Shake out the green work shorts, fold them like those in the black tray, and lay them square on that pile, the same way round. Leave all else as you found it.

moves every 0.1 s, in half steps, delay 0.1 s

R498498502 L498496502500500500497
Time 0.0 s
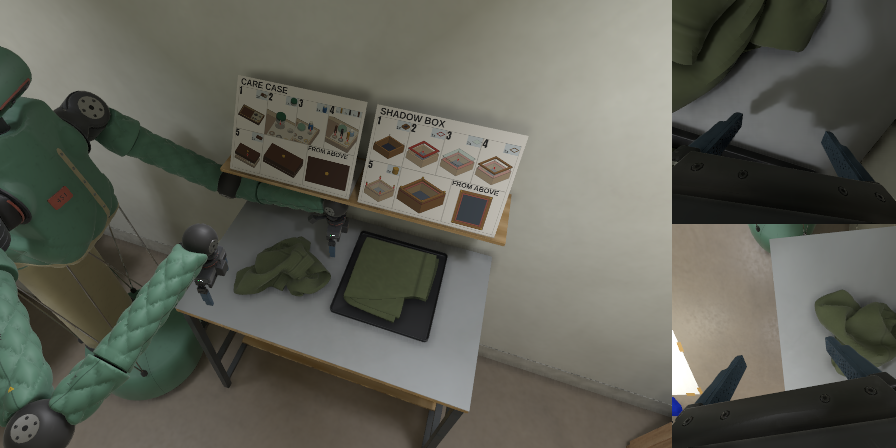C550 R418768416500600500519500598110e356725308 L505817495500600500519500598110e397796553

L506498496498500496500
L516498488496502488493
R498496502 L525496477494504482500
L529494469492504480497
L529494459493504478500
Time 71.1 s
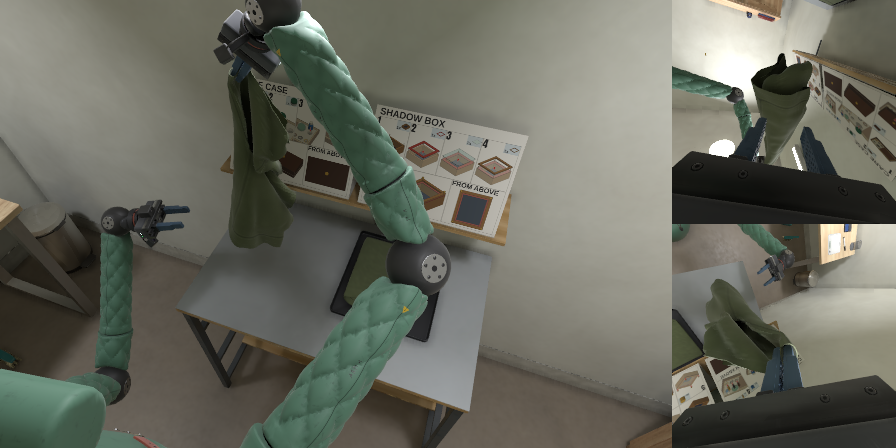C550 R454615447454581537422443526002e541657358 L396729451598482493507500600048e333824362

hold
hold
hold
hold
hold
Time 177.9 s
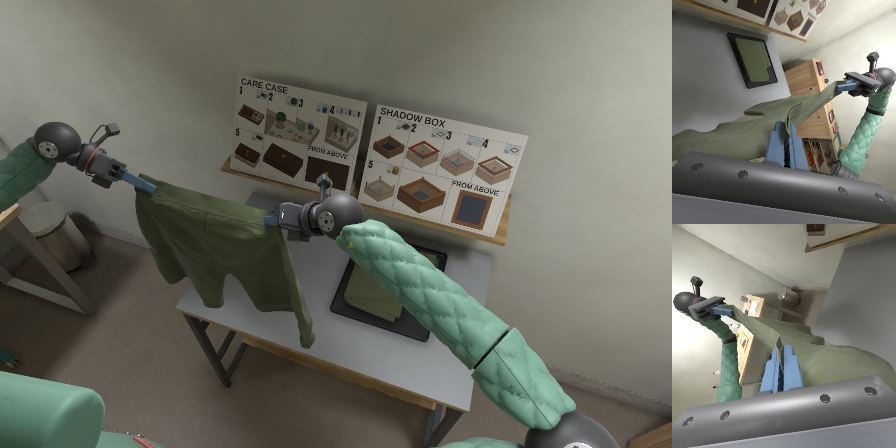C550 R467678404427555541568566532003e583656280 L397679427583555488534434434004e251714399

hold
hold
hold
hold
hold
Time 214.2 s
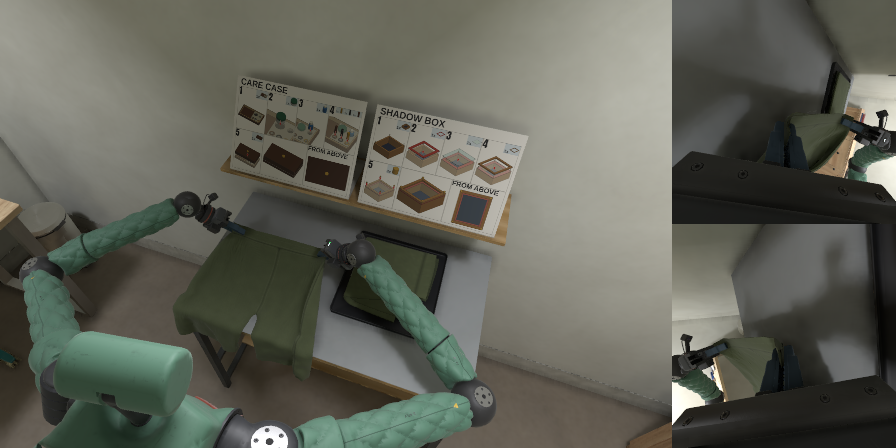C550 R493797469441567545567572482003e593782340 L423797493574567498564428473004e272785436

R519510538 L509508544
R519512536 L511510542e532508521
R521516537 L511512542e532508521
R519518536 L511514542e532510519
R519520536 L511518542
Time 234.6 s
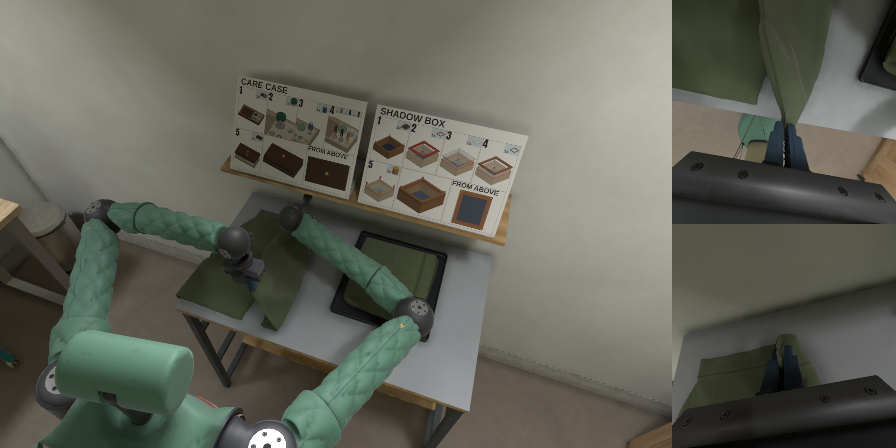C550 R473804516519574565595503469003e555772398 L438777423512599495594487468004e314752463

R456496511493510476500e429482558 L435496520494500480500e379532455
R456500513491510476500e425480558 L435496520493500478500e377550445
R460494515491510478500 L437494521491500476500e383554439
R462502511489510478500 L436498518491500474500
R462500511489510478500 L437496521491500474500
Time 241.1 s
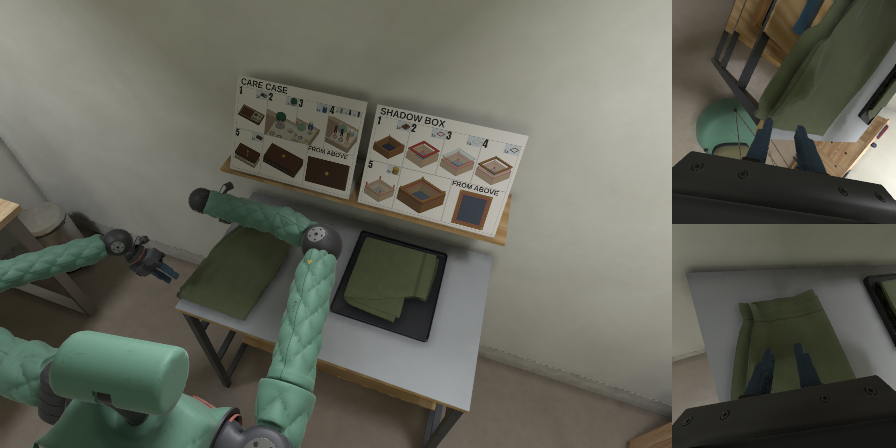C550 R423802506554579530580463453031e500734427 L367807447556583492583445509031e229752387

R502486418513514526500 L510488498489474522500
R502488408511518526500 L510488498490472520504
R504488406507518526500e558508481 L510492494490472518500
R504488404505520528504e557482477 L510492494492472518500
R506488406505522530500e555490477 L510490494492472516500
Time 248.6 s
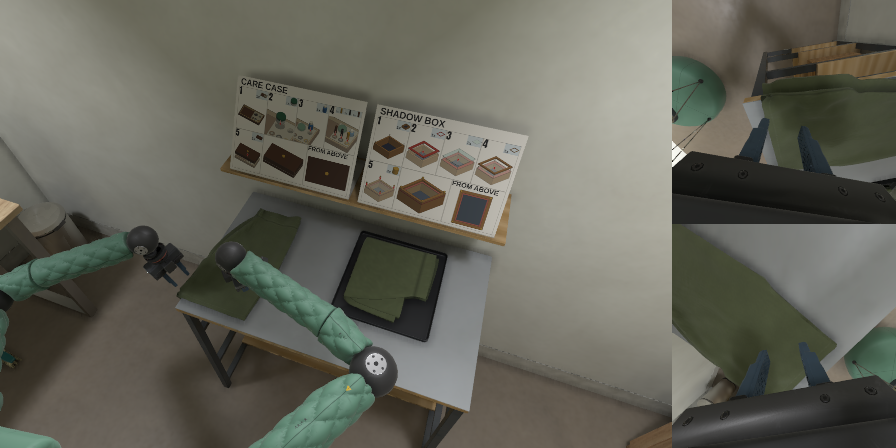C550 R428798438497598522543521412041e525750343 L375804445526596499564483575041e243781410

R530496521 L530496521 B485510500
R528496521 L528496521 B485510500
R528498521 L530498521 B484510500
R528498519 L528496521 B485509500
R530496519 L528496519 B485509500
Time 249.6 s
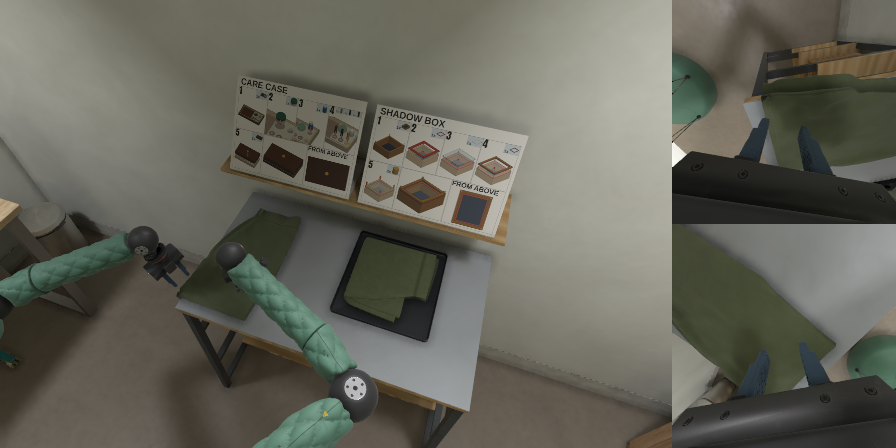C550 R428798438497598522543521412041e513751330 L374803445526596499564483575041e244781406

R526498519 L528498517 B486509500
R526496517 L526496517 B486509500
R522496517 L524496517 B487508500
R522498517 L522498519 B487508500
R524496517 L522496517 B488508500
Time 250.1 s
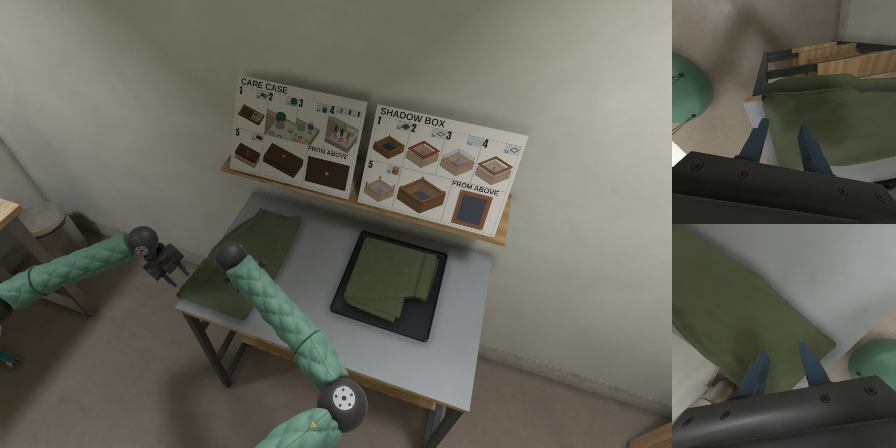C550 R428798438497597522543521412041e506751325 L375803444526596499564483575041e245781403

R522496515 L522496517 B488508500
R520496514 L522496515 B488507500
R520498514 L520496514 B489507500
R520496514 L520496512e530496509 B489507500
R518496514 L518496512 B489507500
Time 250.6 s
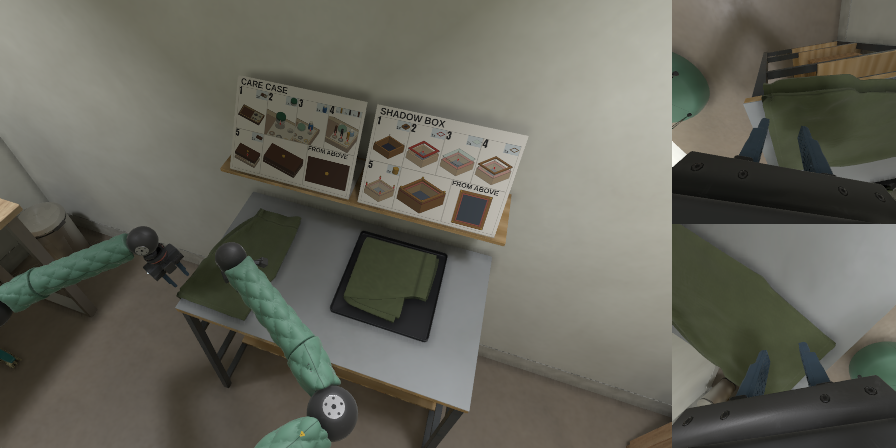C550 R428798438496597522543521412041e501752320 L375803444526596499564483575041e246780400

R516496512 L516498514 B490506500
R516496510 L516498512 B491506500
R518498512 L518498512 B491506500
R516498512 L516498510 B491506500
R512496508 L512494508 B492505500
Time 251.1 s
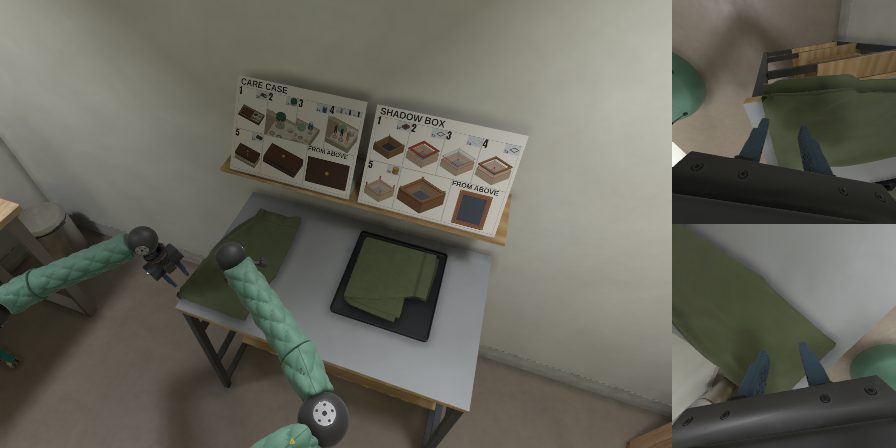C550 R428798438496597522543521412041e496752317 L375804444526596499564483575041e246780398

R512496508 L512496508 B492505500
R512496508 L512496508 B493504500
R510496508 L512496508 B493504500
R510496506 L512496508 B494504500
R510498506 L510498506 B494504500
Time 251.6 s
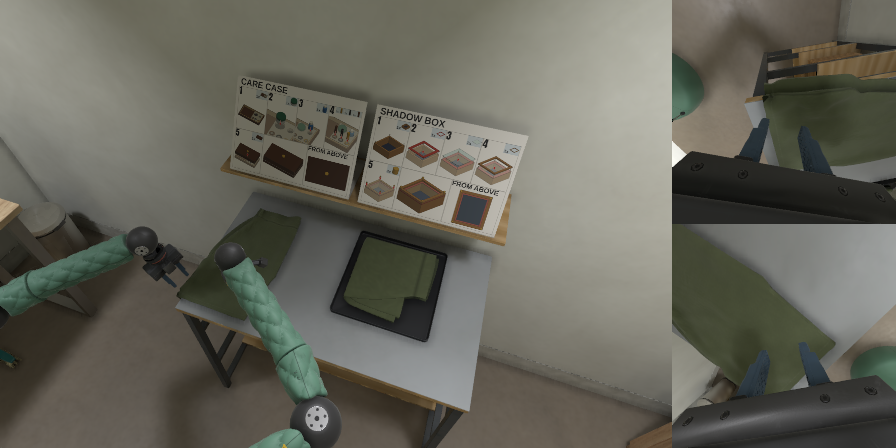C550 R428798438496597522543521412041e492752315 L375803444526596499564483575041e247779396

R508496506 L506496506 B495503500
R506496504 L506496504 B496503500
R506496504 L506496504 B496502500
R506498504 L506498504 B496502500
R504498502 L504498502
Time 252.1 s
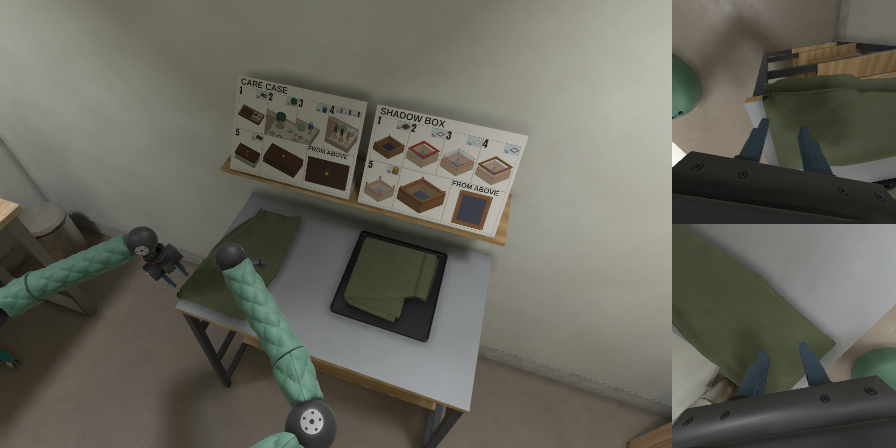C550 R428798438497597522543521412041e490752313 L374803444526596499564483575041e247779395

R502496500 L504496500 B498502500
R502496502
L500498500 B498501500
L500496500
hold
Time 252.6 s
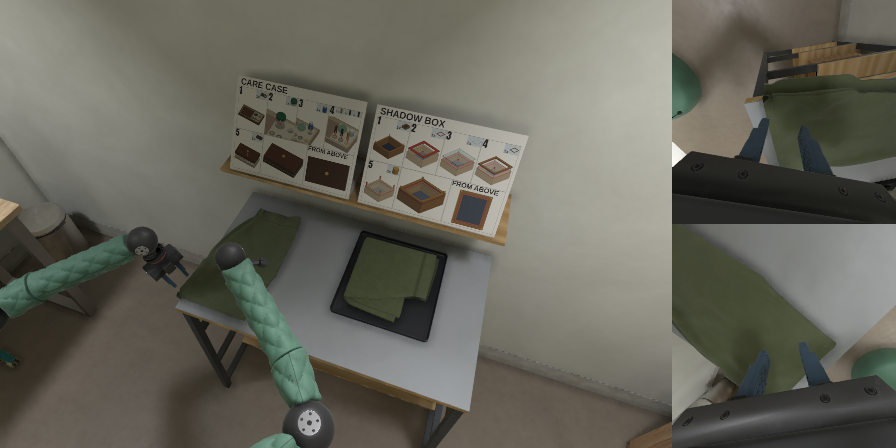C550 R428798437497597522543521412041e489752313 L374804444526596499563483575041e247779394

R500496498
hold
hold
hold
hold
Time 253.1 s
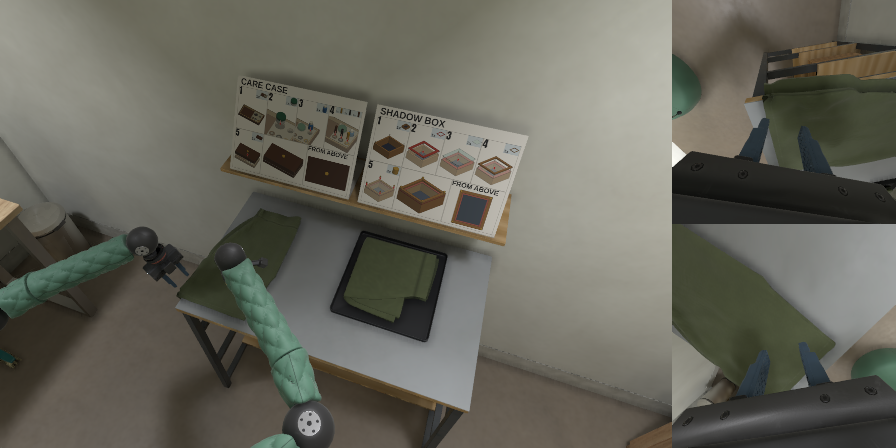C550 R428798437497597522543521412041e489752313 L374803444526596499564483575041e247779394

R498498494500504500500 L498498496500498500500
R496500492500510500503 L500498496502494502503
R494504486498518502500 L502498494502492504500
R494504484498522502500 L504498494504488506500
R492508480498528502500 L502502492504486506500
R491508478498532502504 L502502492506484508500
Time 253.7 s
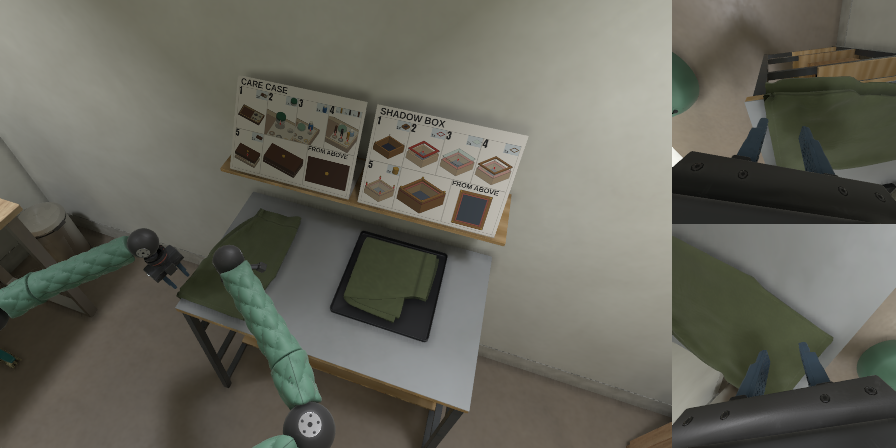C550 R427799435498598521531521407041e490752312 L375804443523597503559484579044e248778395

R491510476498534502500 L502504490504482508500
R491510476498534502500 L504504490504482508500
R493512476498532502500 L504504490504482506503
R491514476498532504500 L504504492506484508500
R491516476498532504500 L504508490506484508500
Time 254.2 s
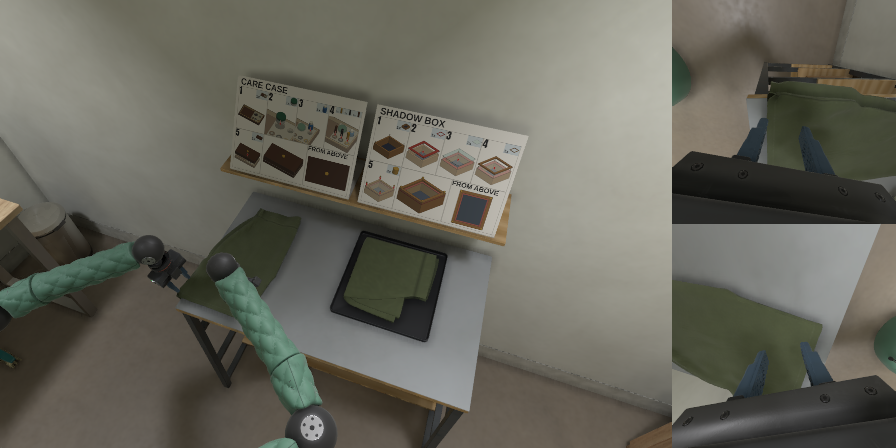C550 R426803429502598520502520402045e491754310 L376806441516598509547484587044e251777395

R491518476498534502503 L504510490504484508503
R491520476498534502500 L504514490504482506500
R489524476498532502500 L502516492504484506500
R491532478498526502500e494520506 L502522490504486506500
R492534482498518502500e494518506 L502526492502490506500
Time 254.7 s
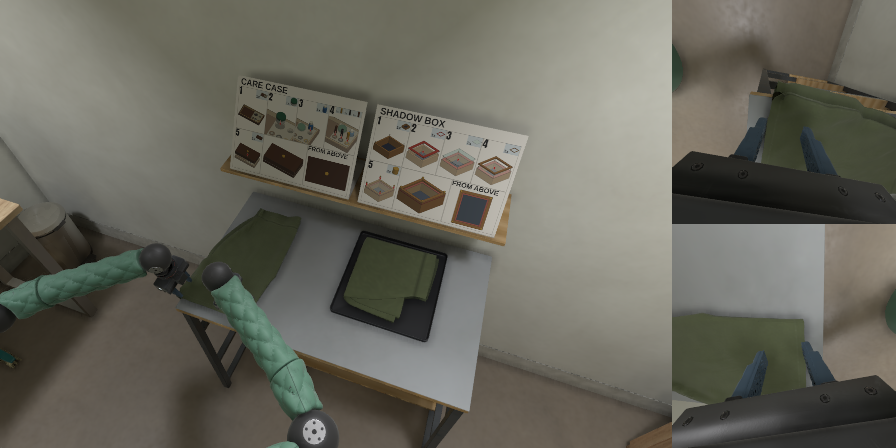C550 R423810423506598517472518406048e492758309 L378811439507599515534483593048e254778395

R496536490 L504530494
R496538494 L502534498
R496534496 L500532498
R498528496500500500500 L500530498
R498518498 L500522498
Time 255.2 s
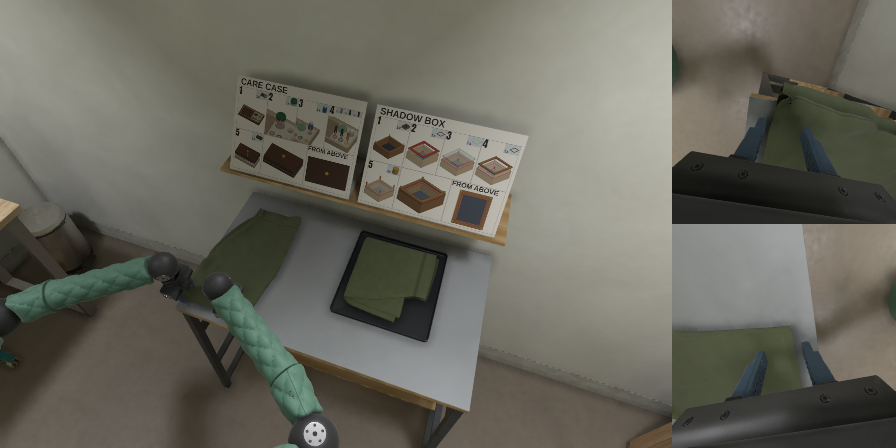C550 R423819422505599516468517407048e492762308 L378818439505599515532484593048e256782395

R498514498 L498514498
L498506498
hold
hold
hold
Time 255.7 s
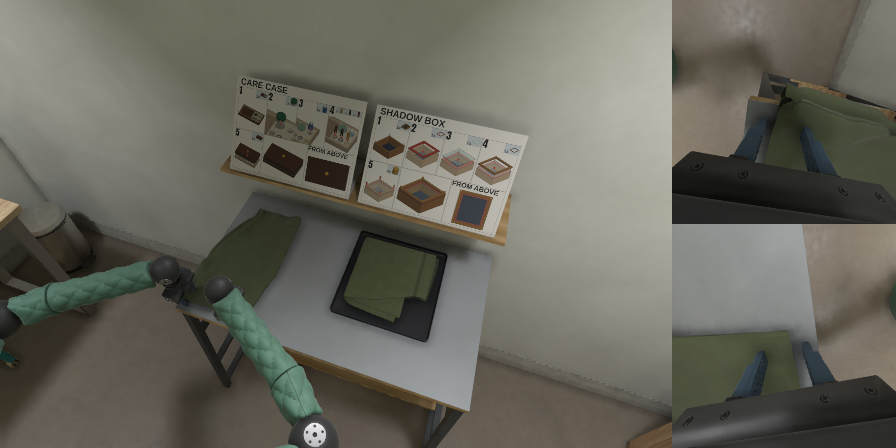C550 R423821421505599516468517407048e492763308 L379822439505599515532484593048e255783394

hold
hold
R496496498 L494496500
R494496498
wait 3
R500498502502500498496 L500498500502500498496
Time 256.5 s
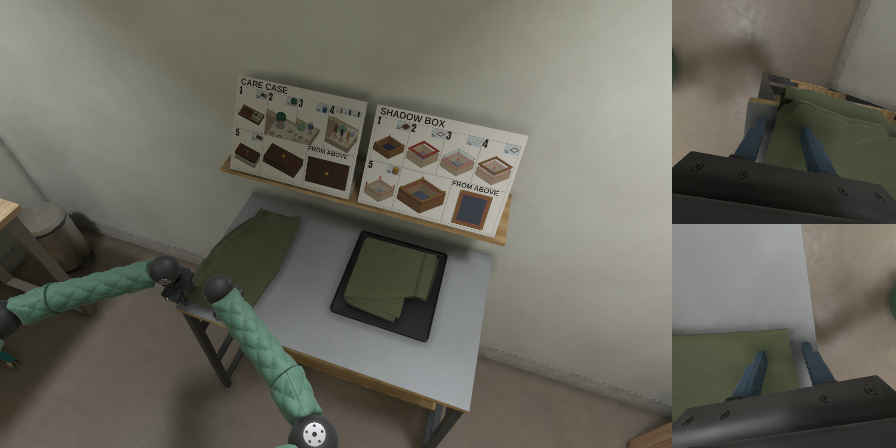C550 R422821421505599516468517407048e491763309 L378821439505599515532484593048e255783394

R500500504504500498491 L500500502504500498491
R500500504504500498500 L500500504506500498500
R500498504504500498495 L500500504506500498495
R500496506506500498500 L500498504506500498500
R500498506506500498495 L500498504506500498494
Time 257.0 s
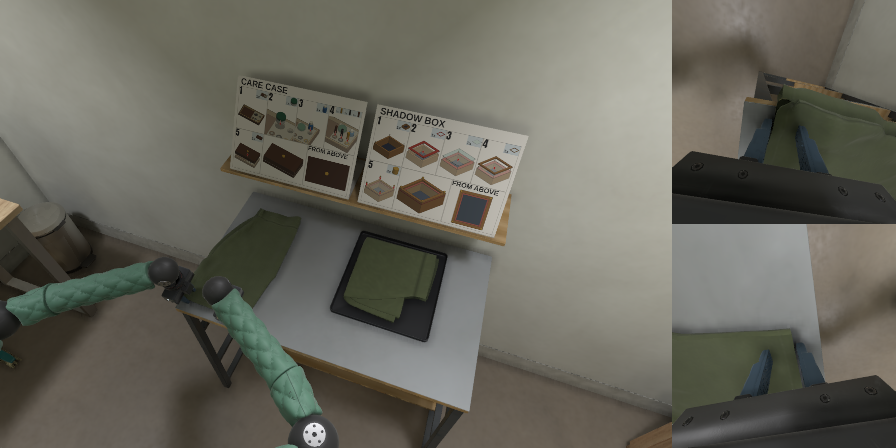C550 R423822423507598519468521407034e492763309 L378822440507598520532479592035e254784394

R502498504508500498500 L502498506506500498500
R502496504508500498494 L502498506508500496495e504502500
R500496504508500496500 L502498506510500496500
R498496506510500496495 L500496506510500496495
R500496506512500496500 L500496506512500496500
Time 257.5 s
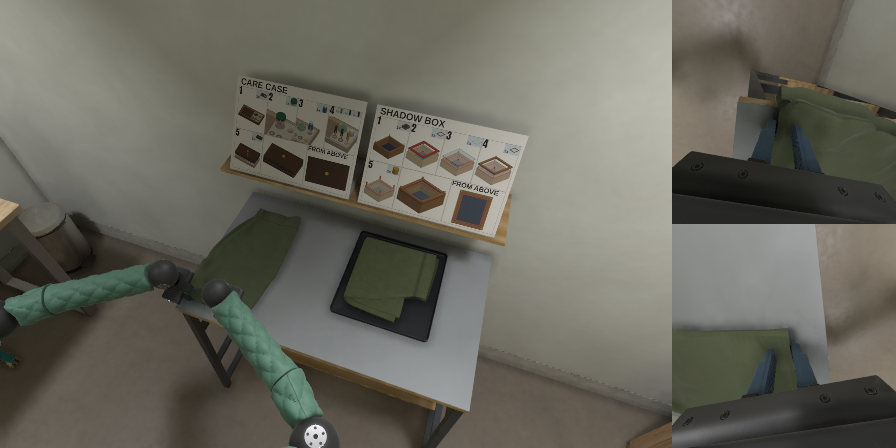C550 R423822425509596527469529409019e492763308 L379822442509596527532471590019e253783394

R502494504512500496494 L500496506512500494493
R502496504510500496500 L500496504510500496500
R500496504506500498494 L498498504506500498493
R498496504502500498494 L500498502502500500493
R498498502 L500498502500500500495
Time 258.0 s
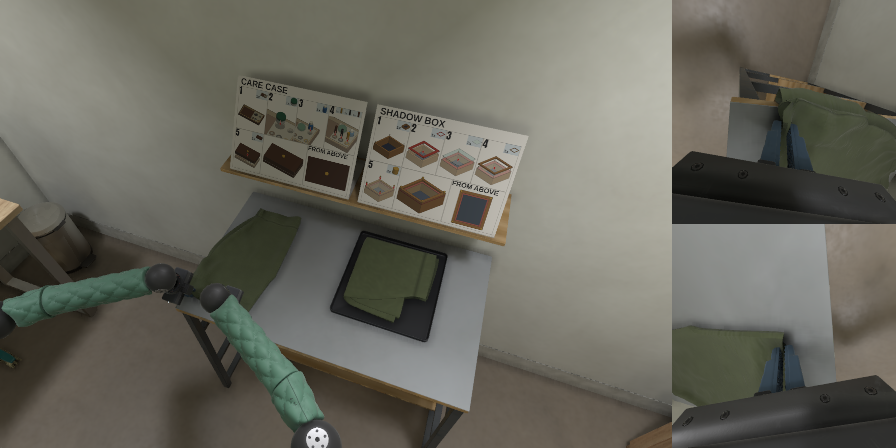C550 R424821426511594533470535411005e493764306 L380822443511594533531466589010e252784394

L500498500500500500495
L498498500500500500495
hold
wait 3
R498492498 L498490498
R498482496502500500500 L498482496502500498500
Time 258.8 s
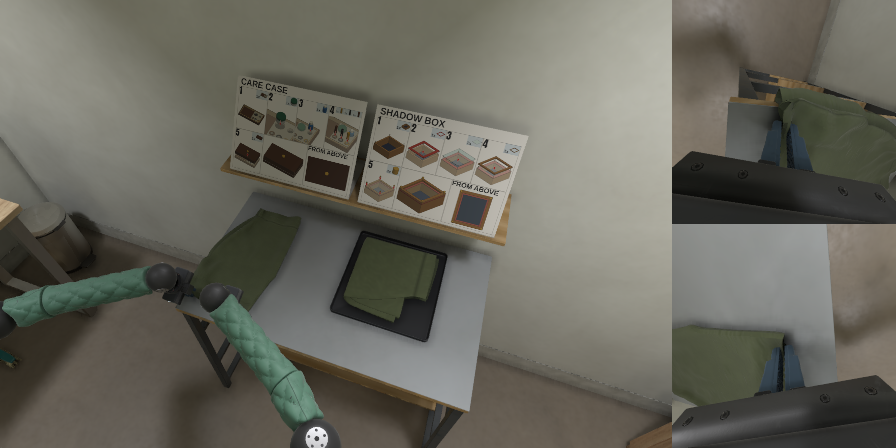C550 R424821426512594533470535411004e493764307 L380821443511594533531466589010e252783394

R496472492504500498500e500490502 L496470492504500498500
R494464488506500498500 L494464488506498498500
R492462482506500498500 L492462482508500498500
R491466476508500498500 L491466476508500496500
R491470474508500496500 L489470474506500496500
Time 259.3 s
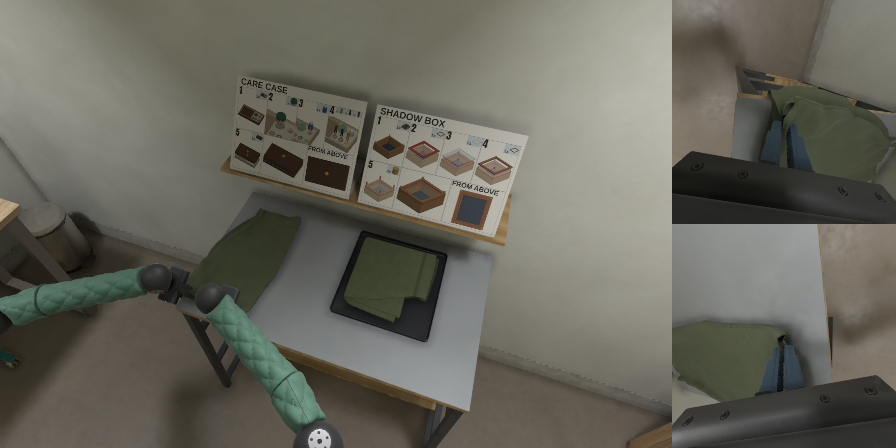C550 R422814423513592537470539413004e495760304 L379814440513592538530460587010e249781394

R491474474508500496500 L489474474506500498500
R491480478 L491480478506500498500
R492486482504500498500 L494486482
L496492490
hold
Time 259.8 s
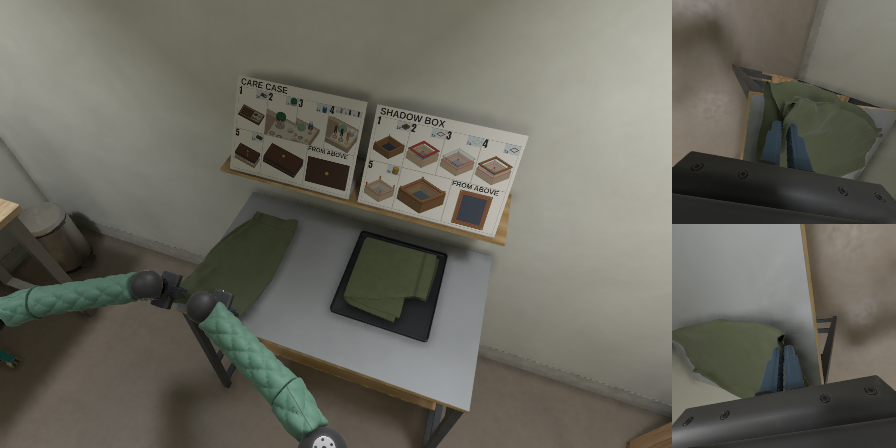C550 R421810418515590542471544415004e497759301 L377810435514590541529457585010e246781394

hold
R498496498 L498496498
L498496498502500500500
hold
hold
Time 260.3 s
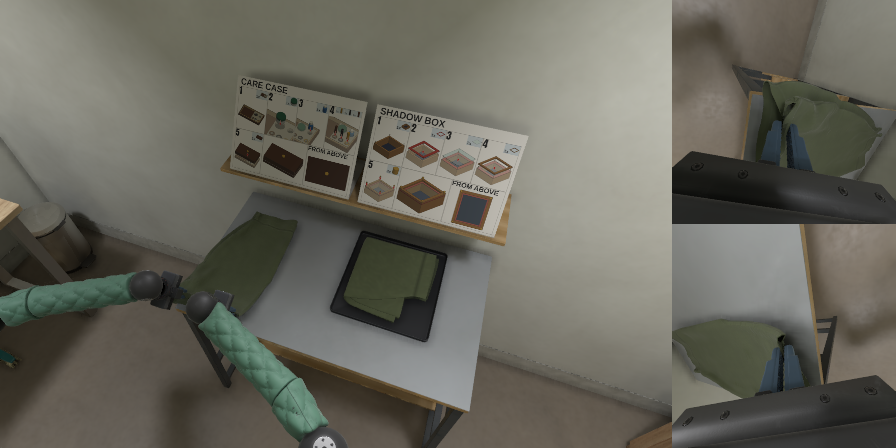C550 R421810418515590542471544415004e497759301 L377810435514590542529456585010e246780394

hold
R498498496 L496496496
R496496490 L494496490e500498500
R492494482 L492494482
R489492472502502498500 L489492472502500498500
R487492462504502496500 L487494462504500498500
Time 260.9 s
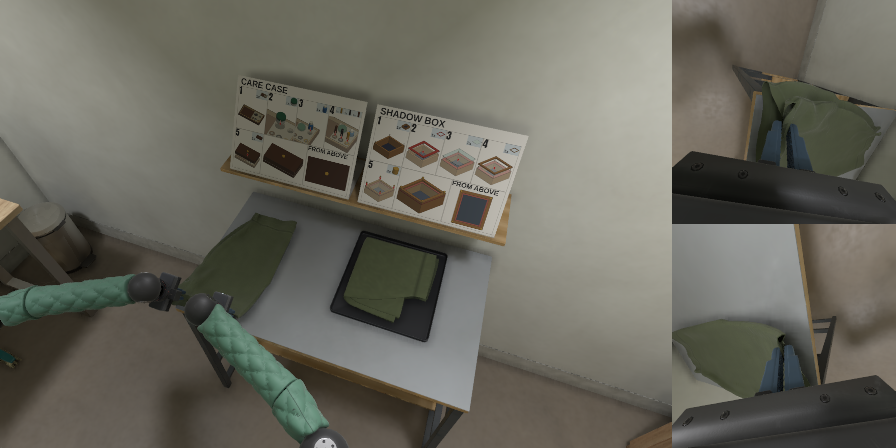C550 R420809414516589542471545416004e498759300 L375809431515589543529455584010e244780393

R483490454504502496500e506500490 L483492452
R481490448502502496500e506494492 L483490446504500500500
R483490446502502496500 L481490444
R481492444502502496500 L481492444504500498500
R481488446502500496500 L481488446
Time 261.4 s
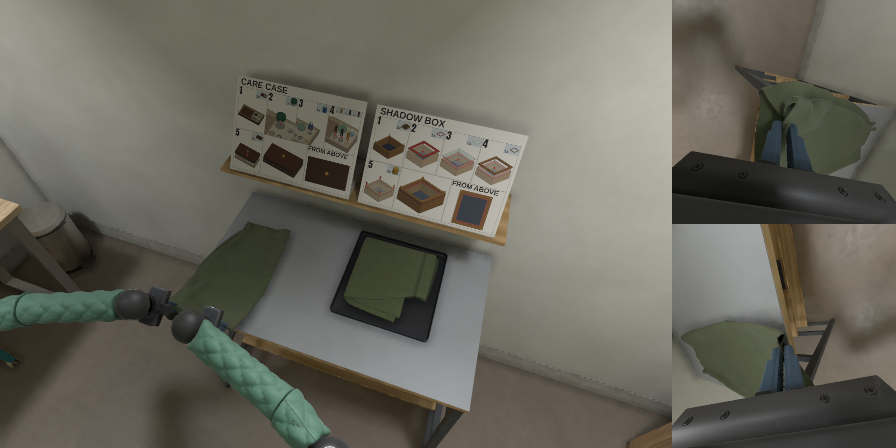C550 R416808402519588544471548417004e501758295 L372808419516588546529452583010e239781392

R481490444502500496500 L479492443502500498500
R481490442502502496500 L481492442502500500500e488502496
R481492444502502496500 L481492444504500500500
R479492443500500496500 L481492444
R481494444500498496500e502500494 L479494443502500498500
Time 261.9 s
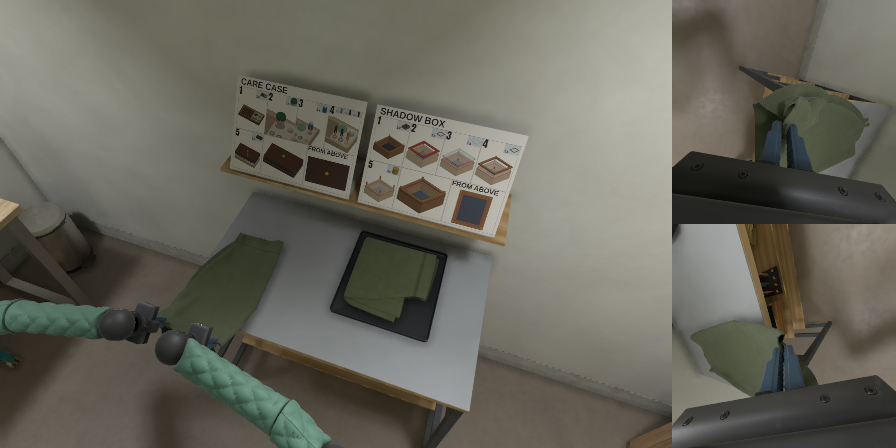C550 R411806388522586546472551418004e503758292 L367806404516586548529449581009e235781391

R481492444500498496500 L479492443
R481492442500498496500e502518492 L481492442502500500500
R481492442500498496500e500538492 L483492444502500500500
R481492444500496496500e502542490 L483492444
R483492450500496496500e498536494 L483492448
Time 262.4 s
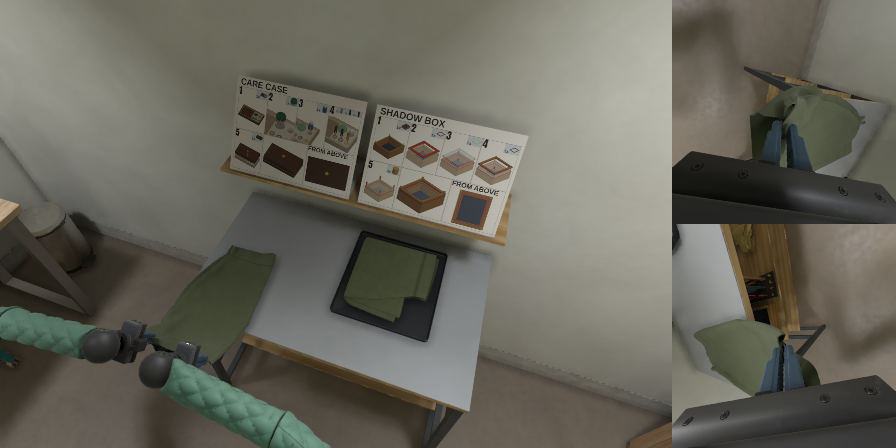C550 R407805372524585547476552418004e504762288 L362805389517585550528448580009e234783390

R485492456500498496500e496532498 L483494454
R487494466500498496500e500522498 L487494466502500500500
R491496476e498514500 L491496476
R494498486
hold
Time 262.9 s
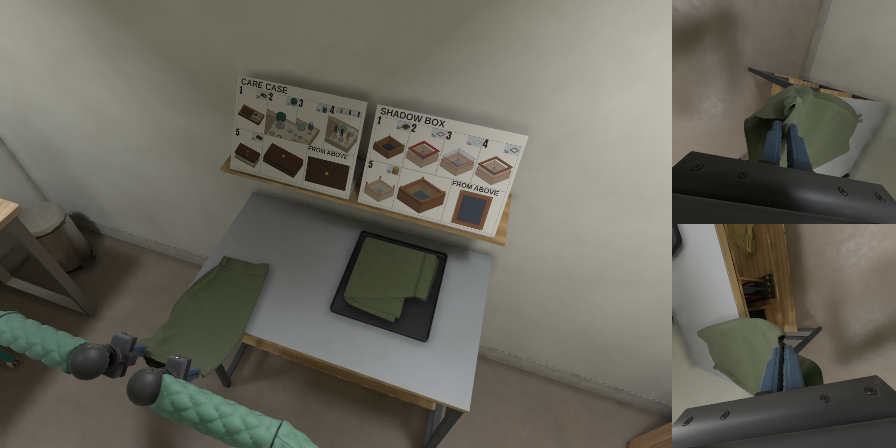C550 R405804366525584548478553418004e504766287 L360804383517585550528447580009e234783390

L498496498
R498496500
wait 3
R498494498 L498494500
R498484498498498498500 L500486502
R498472500 L500472504498500500500
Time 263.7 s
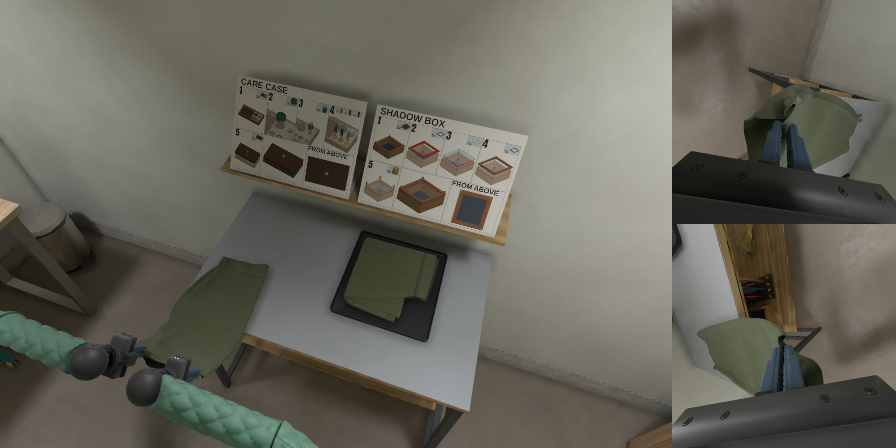C550 R405803366525585547479552417004e504766288 L360803383517585550528447580009e234783390

R498456504496498500500 L502456510494500502500
R500444510492498502500 L504444518492500502500e510464510
R504434518488498504500 L509436530490500504500e510430516
R505432526484498504500 L511434540486500506500e510424516
R511432538482500506500 L515436552482498506500e512440514
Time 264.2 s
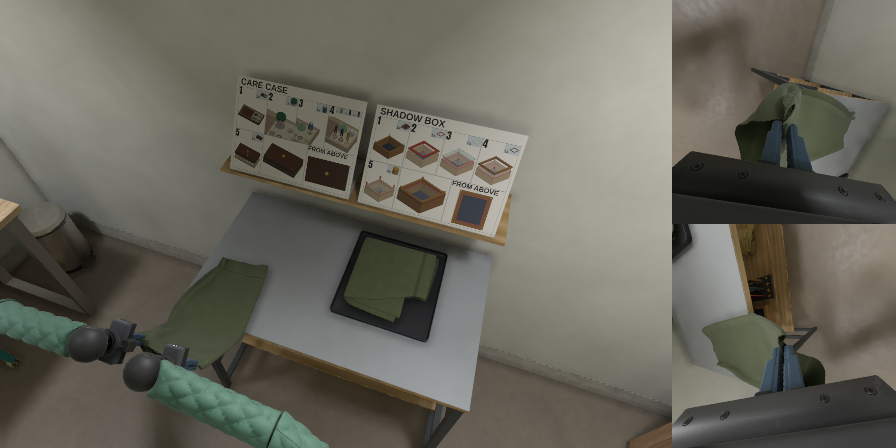C550 R405790370522589541480545413004e504758291 L362790389515589544530454584009e236770394

R513440550480502508500 L515446556480500506500e518464510
R517450560480502510500 L517456558480500506500e514448510
R518460566482500510500 L517462560480500508500e516444510
R520466571482500510500e479490534 L515468558480500508500e526460509
R520472573482502510500e475488539 L517474558480500508500
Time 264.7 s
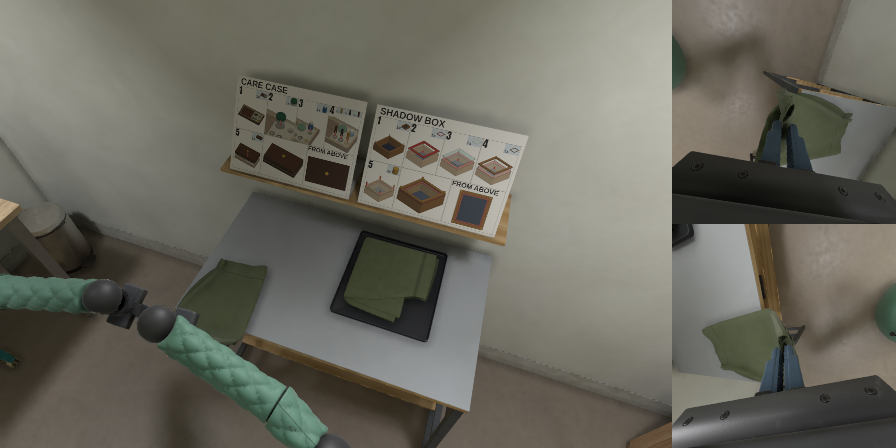C550 R410779385515596524476527407004e500753298 L367780404509596526532472591009e240757396

R520478575482502510500 L517482558480500506500
R520488575480502512500 L515490560478500507500e538482509
R520496575480504512500e469480543 L517498562478500507500e538470507
R520502575478504511500e469468545 L516500564478500507500e548476509
R522504573480504510500e463466547 L517506562478500507500e552496507
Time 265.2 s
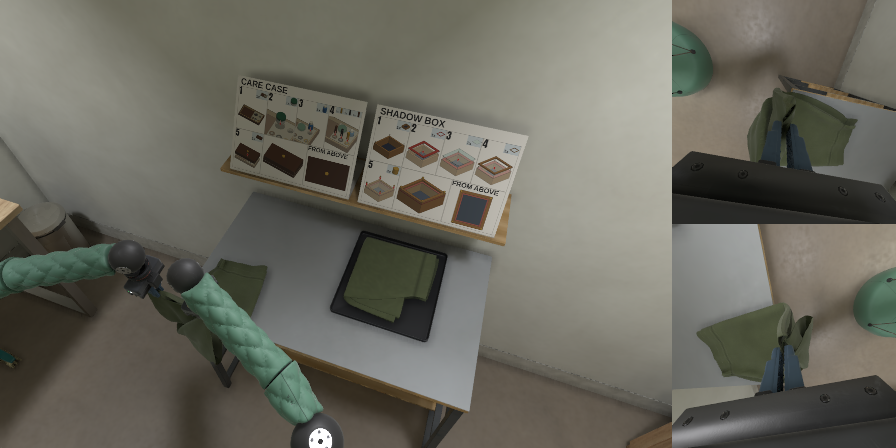C550 R416776405505600505472506404004e493747308 L372778421502600506533493594009e249750398

R518524568478504511500e459482551 L515522558476500507500e558500509
R520524571478506511500e453488555 L517524562476500507500e558482507
R520526569478506509500e449488557 L517524560478500507500e566490508
R518534564480504508500e443488561 L517530558480500508500e570500506
R516536564482502508500 L515536556480500508500
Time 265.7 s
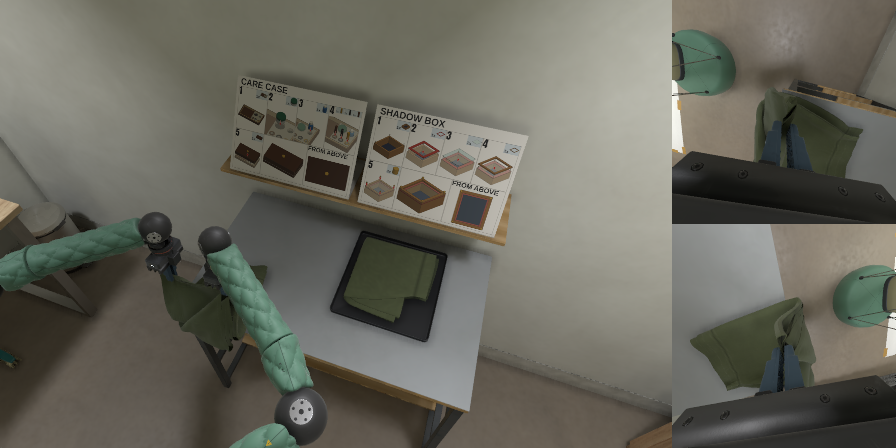C550 R422785425495598482468482407004e483742320 L377786438494598483533518593009e262747399

R517542560482502508500 L513540552482500508500
R515552556482502506500 L513550550482500506500
R513560550484500506500 L511556546484500506500e580510498
R511566542486500504500 L509560540488500506500
R509560532490500502500 L507554530492500504500
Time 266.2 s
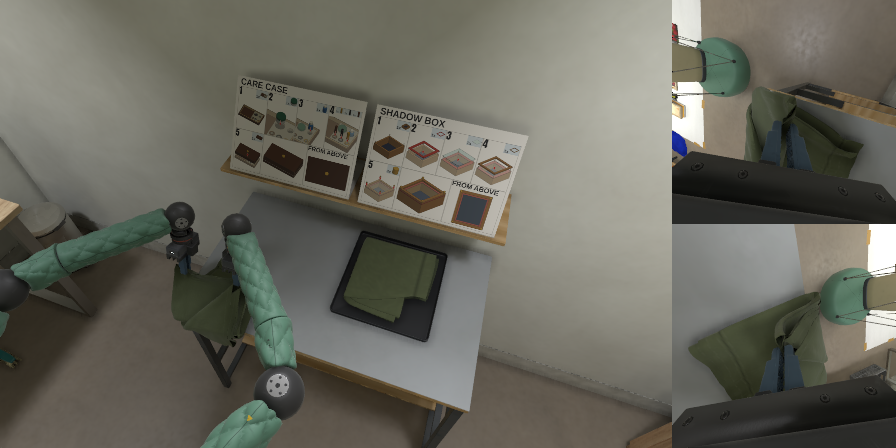C550 R426799438489594469469467411004e469748333 L380799450489594469531533589009e278750399

R505554524494500502500 L506552520492500502500
R504542516496500502500 L504540514
R502530510 L502530508498500502500
R500516504 L500514504
hold
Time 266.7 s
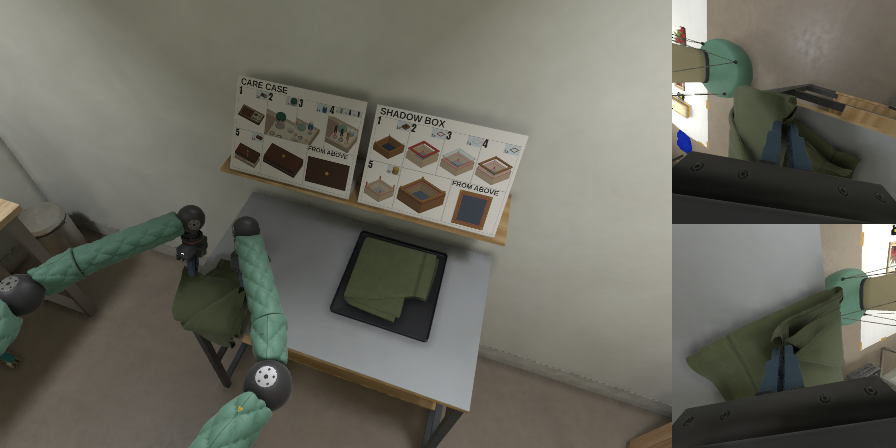C550 R427809442488593465469463412004e463753337 L382809454488593465530537588009e285755398

hold
hold
hold
hold
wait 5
R496498500 L496500500
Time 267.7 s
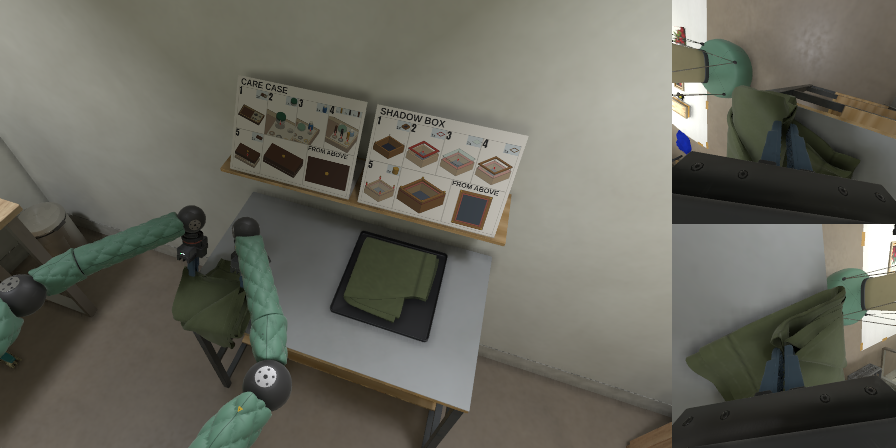C550 R427809442488593465469463412004e463753337 L382809454488593465530537588009e285755398

R494502502 L494506504
R494508504 L492514510
R494510506498500500500 L492518512
R492512508 L494522510
R492510506 L494520508
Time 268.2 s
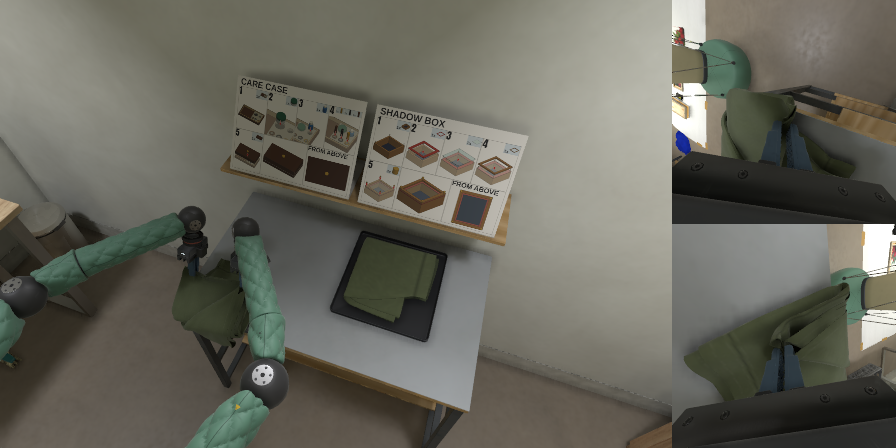C550 R426812444488593464469462413004e460754339 L380813457488593465530537588009e286758398

R494508504 L494518504
R496504502 L496510500500500500517
L498504498
hold
hold
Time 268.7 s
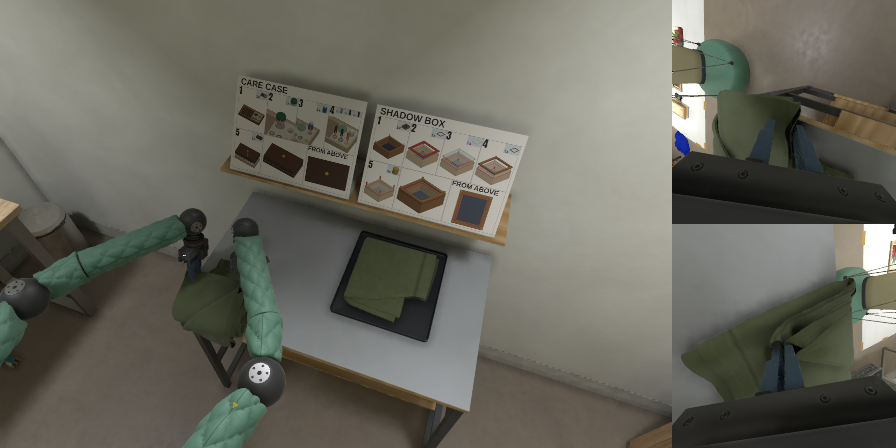C550 R425814445488593464469462413004e459755340 L380817458487593465530538588026e286759398

L498496500
L500484504e534494495
L500468510504500498507
L502446512510500494500
R498494498 L498434506518500492500
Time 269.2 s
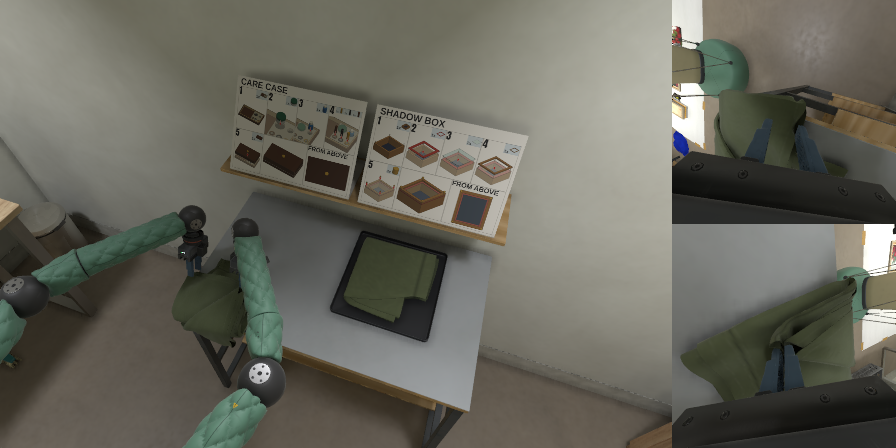C550 R425814445488593464470462413004e459756340 L380810460490594469531533589033e286755398

L490438484522502487500
L485452458524506481503
L481468442525508479500e406502502
L482474434525508477500e404502498
L482478432523508477500
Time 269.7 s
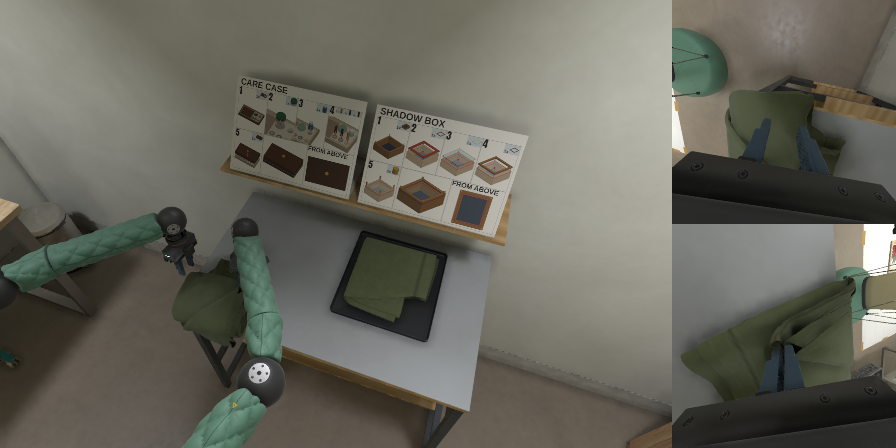C550 R425813445488593464469462413004e459755340 L377800448505599491539506592036e262750399

L482484430523510477503
L484486432523510475500
L484490432523510477500
L486494436523510477500
L489496438523512477504
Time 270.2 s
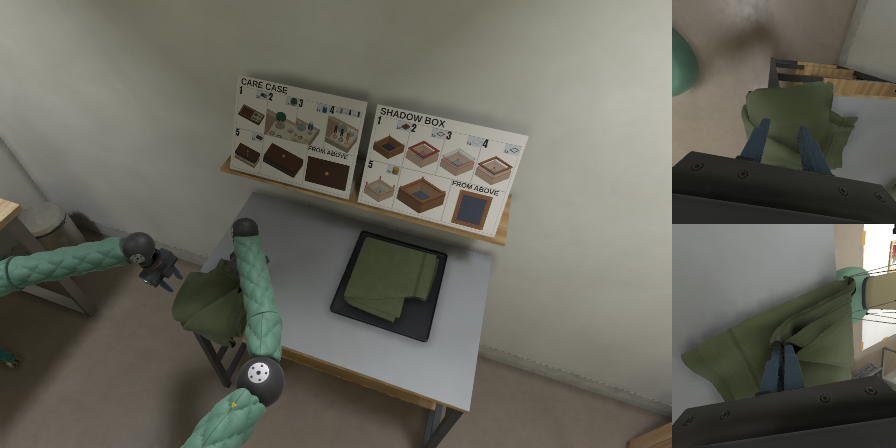C550 R425813445488593464469462413004e459755340 L373797432525596510546479586043e238754396

L495506438523512477500e446526485
L501510438523512477500
L507514440523514479500
L509516442523514479503
L513524438523514479500
